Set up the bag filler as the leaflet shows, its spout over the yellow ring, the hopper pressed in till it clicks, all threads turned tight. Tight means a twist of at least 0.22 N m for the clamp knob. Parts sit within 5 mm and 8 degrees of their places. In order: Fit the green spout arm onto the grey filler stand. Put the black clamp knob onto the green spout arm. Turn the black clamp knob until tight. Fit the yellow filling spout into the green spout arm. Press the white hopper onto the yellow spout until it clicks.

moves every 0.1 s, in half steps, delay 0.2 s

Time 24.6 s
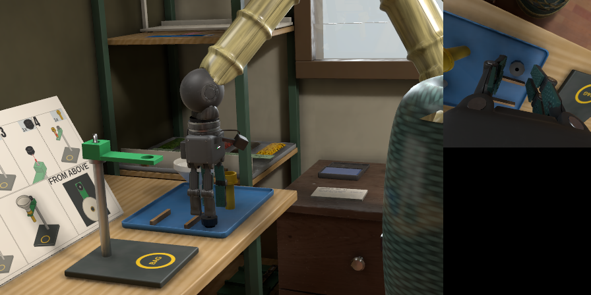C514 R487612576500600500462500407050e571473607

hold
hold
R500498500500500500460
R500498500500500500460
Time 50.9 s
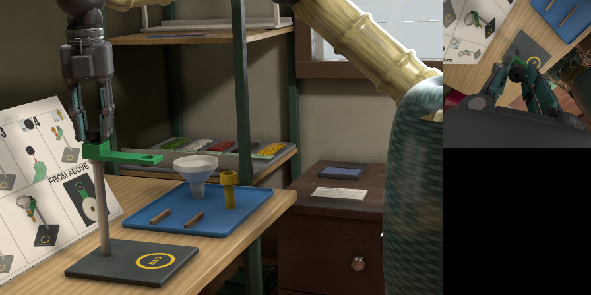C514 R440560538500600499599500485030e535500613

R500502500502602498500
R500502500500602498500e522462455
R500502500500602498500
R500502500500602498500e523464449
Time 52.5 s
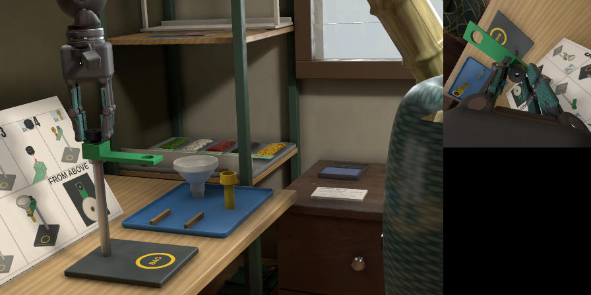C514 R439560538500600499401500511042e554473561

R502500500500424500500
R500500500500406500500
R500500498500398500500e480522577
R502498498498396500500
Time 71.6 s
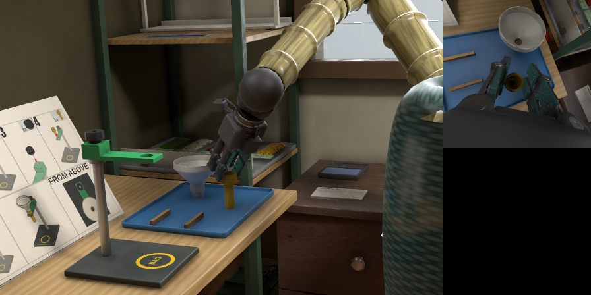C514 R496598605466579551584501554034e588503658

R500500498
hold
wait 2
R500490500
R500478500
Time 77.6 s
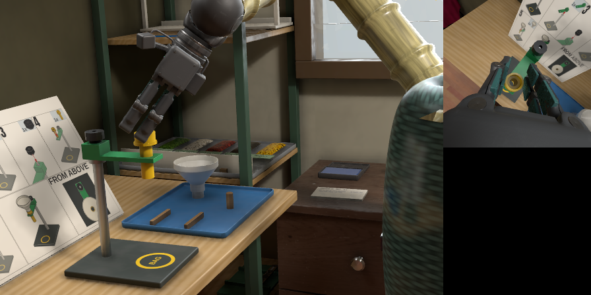C514 R460557529438578498499502600034e559492631

R500510500
R498510500
R500510498
R502510498
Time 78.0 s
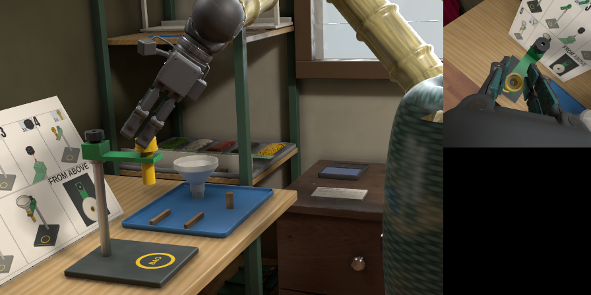C514 R460560529438578498499502600034e558494631

R500510500
R500508500
hold
hold
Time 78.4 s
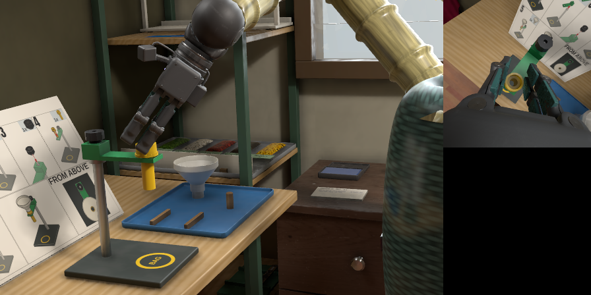C514 R460562529438578498499502600034e558494631

R500504500500500500518
R500502500
R500500500
R500496500
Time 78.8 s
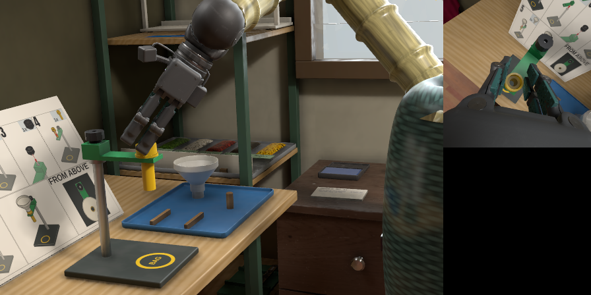C514 R460563529438578498499502600049e558494631

hold
hold
hold
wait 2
R506490499
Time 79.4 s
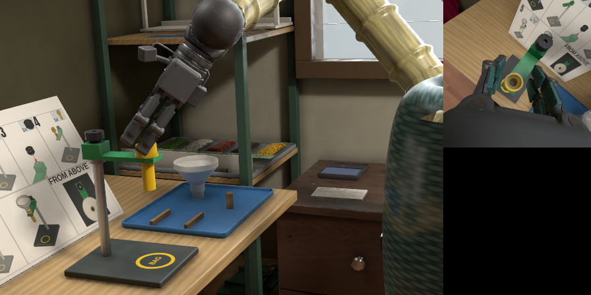C514 R460562529438578498499502600053e558494631

R512478500
R525460501e522492508
R536448505500502500540e535488514
R543456531500508500540e551486521
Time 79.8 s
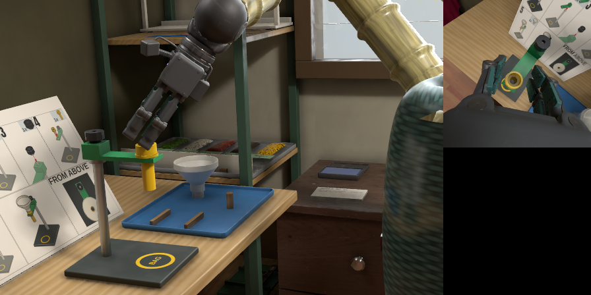C514 R463557529438578498499502600053e561492632

R544474561500516502540e563490531
R537506585500522502537e558500536
R525530597502526502500e550506537
R519542600502528502500e544510536
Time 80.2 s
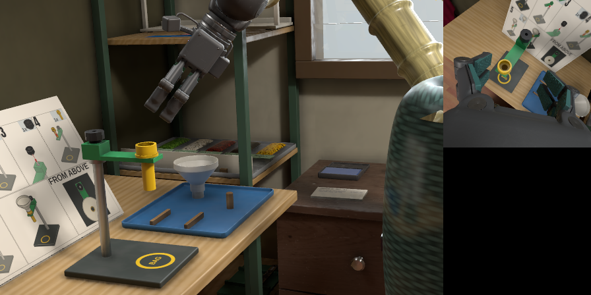C514 R472551538437577503507502600100e570490636

R519542600502530502500e541514535
R522542602502530502500e539516535
R521542600505528503500e539516533
R521542600505528503500e537518532
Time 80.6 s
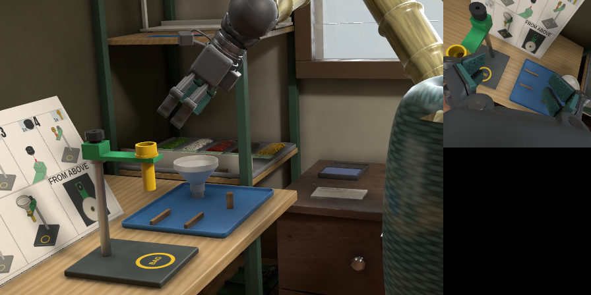C514 R477561564438576519531501595112e583494647

R523542599503530504500e535520532
R522542602503530504500e533522532
R520542602502530502500e531526533
R521544600502528502500e530528531
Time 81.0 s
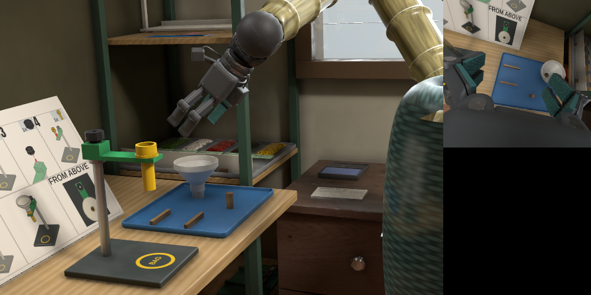C514 R482570586441574534550501586112e592499656

R519544600502528502500e528528531
R517546597502528502500e522532530
R511550588502524502500e514534528
R503556567504516501500e498530523
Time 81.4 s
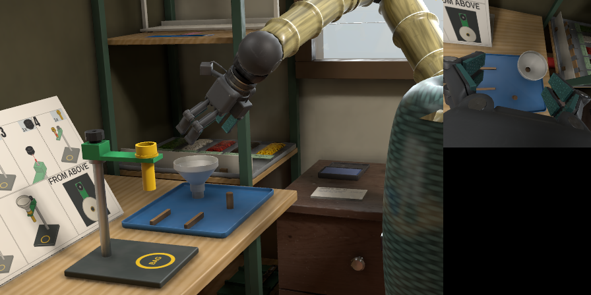C514 R486580608449573545567501574112e599506663

R492556542502510502500e485526515
R488546523e481520510
R492528512
R497512505
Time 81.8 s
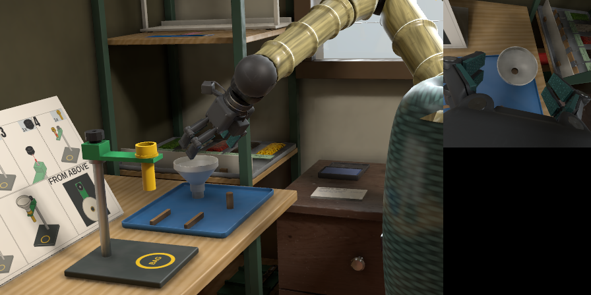C514 R485592619452572550573501568112e597512667

hold
hold
hold
hold
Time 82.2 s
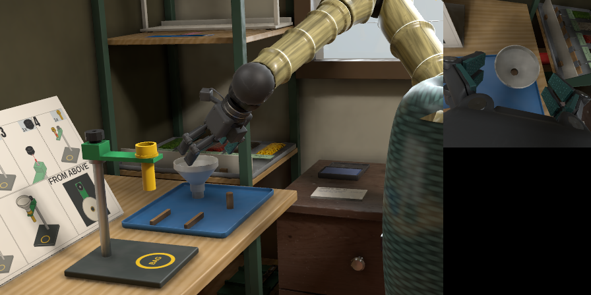C514 R485593620452572551573501568112e597513668

hold
hold
R500498498
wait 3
R496506503
R491514508
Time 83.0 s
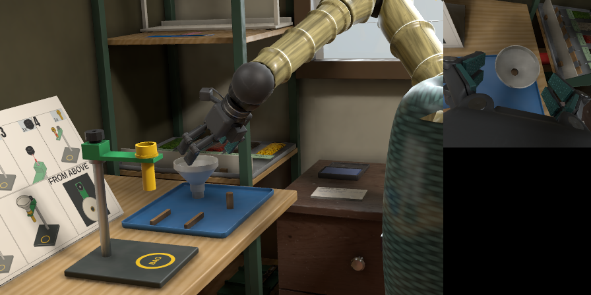C514 R485593620452572551573501568112e597513668

R483524518
R478532525
R477538527e482524512
R474536525e480526512
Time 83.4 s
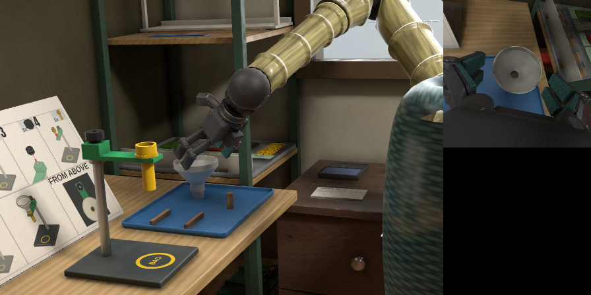C514 R482598623452572551573501568112e594515669

R478532523e483522509
R481528518e487516507
R486520513e491512504
R491514508
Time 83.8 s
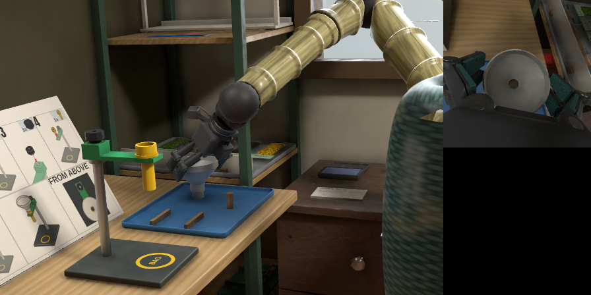C514 R477606629452572551573501568112e590520671

R497506505
hold
hold
R500498498500500500460
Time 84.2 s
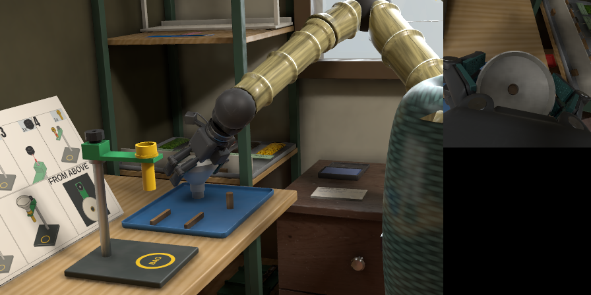C514 R475608630452572551573501568112e590521671

R500498498500500500460
R500498498500500500460
R500500500500500500460
R500500500500500500490
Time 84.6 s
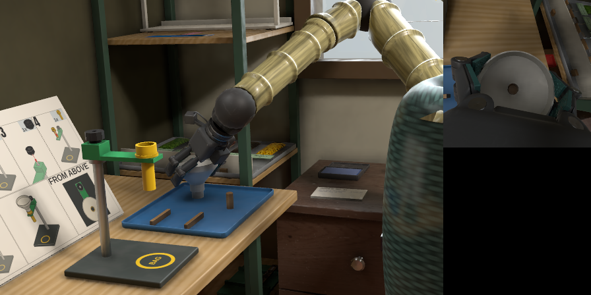C514 R475607630452572551573501568099e590521671

R500500500500500500490
R500500500500500500490
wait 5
R500490498
R500476498
R500454498e515484495
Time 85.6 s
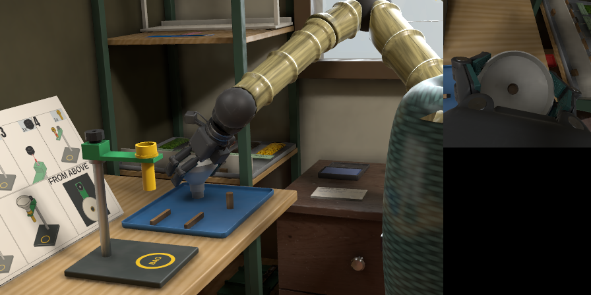C514 R475607630452572550573501568099e590520671

R500434498e523480494
R499414496e530470488
R498402488500498500500e529466482
R494404467500492500500e518462478
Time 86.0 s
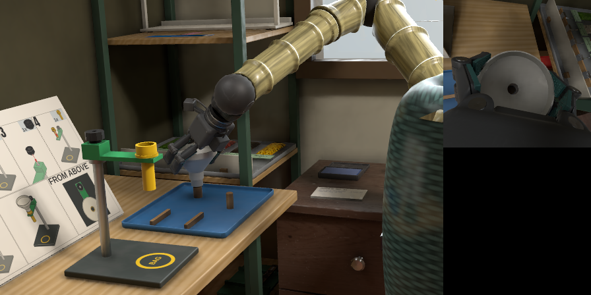C514 R475596630452572550573501568099e595515669

R489416441502486500500e503462475
R485436419502480500500e488464472
R482450408500476500500e480468469
R483456403500476500500e478470470
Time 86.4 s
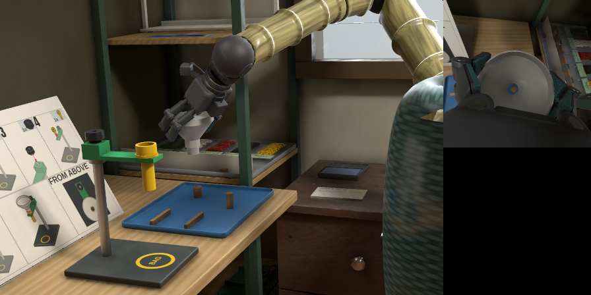C514 R474576620448572547568501574099e596507664

R483456399500474500500e476472468
R481456400498474500500e474472468
R481456400498474500500e472474469
R481456402500474500500e470476469
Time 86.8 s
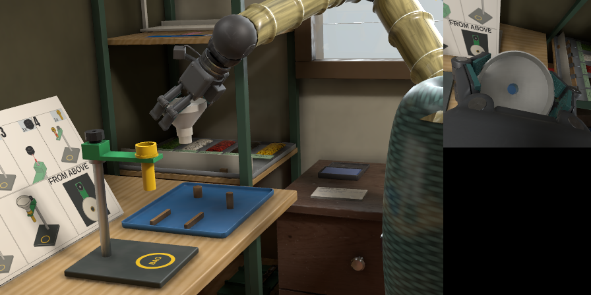C514 R470566599441572537553500585099e591500656

R479456402500474500500e469478467
R479456402498474500500e469480467
R479456402498474500500e467482468
R481456402498474500500e465482466
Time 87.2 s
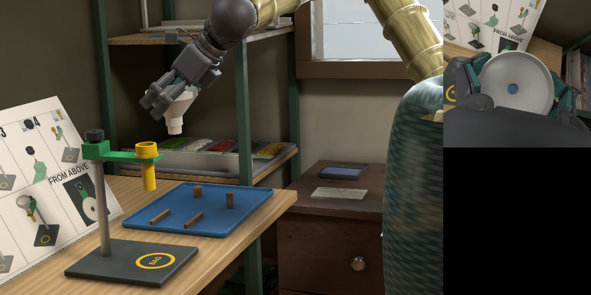C514 R466556577435572525536500593099e584495648

R481456400498474500500e465484464
R483456399500474500500e465486464
R483458401500474502500e462488462
R482470406498478502500e458490463
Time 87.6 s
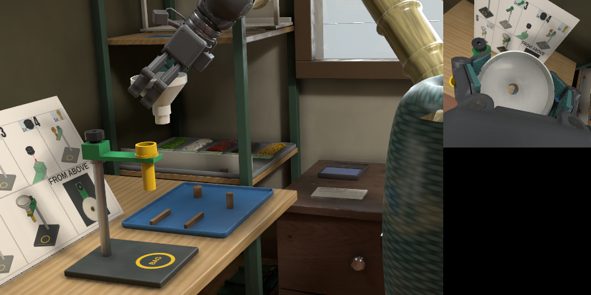C514 R462546555432572511517500599099e576490640

R483488412498480500500e456494464
R486516429498486500500e461498469
R491538451500492500500e467502476
R495536473e475504486
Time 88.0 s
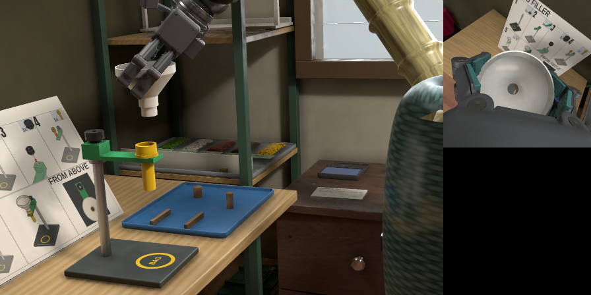C514 R458541534431572500501501600099e567488631

R497524486
R501512494
hold
R500500500
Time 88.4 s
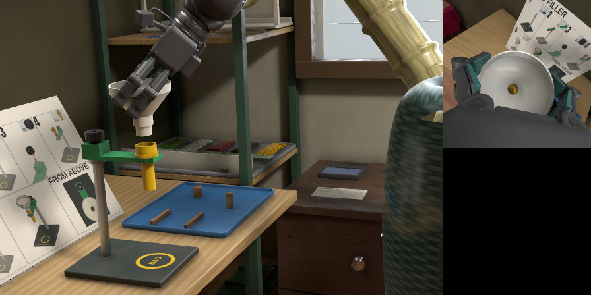C514 R457548529431572499499501600099e563489629

hold
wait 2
R498504500497500496500
R496508501496500491500
R494512499497500486500
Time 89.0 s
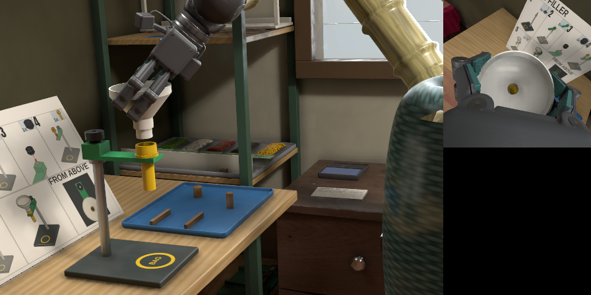C514 R457548529431572499499501600099e563489629

R496512499497500486500
R498510498498500488500
R498508500
R498506500
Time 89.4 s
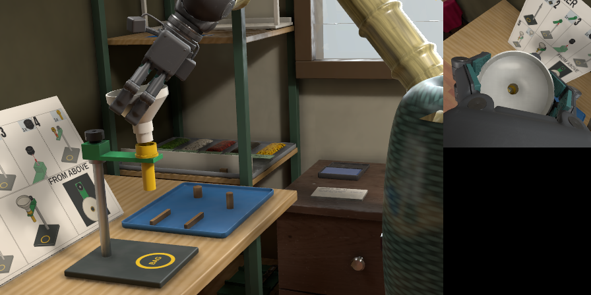C514 R456551529437578497499503600099e560491629

R498506498
R500506498500500502500
R502504500501500504500
R504504501499500506500
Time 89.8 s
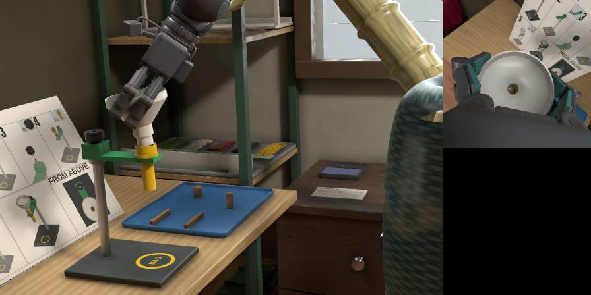C514 R456552529439579496499504600099e559492629

R504506501500500508500
R504508499500500510500
R506508499500500510500
R508508498500500510500e507500505
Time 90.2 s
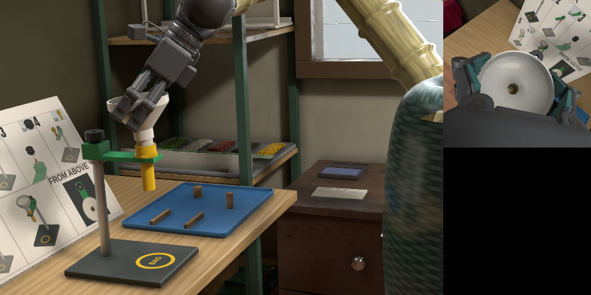C514 R456554529435576496499504600099e561491629

R504504499500500508500
hold
hold
R500502500
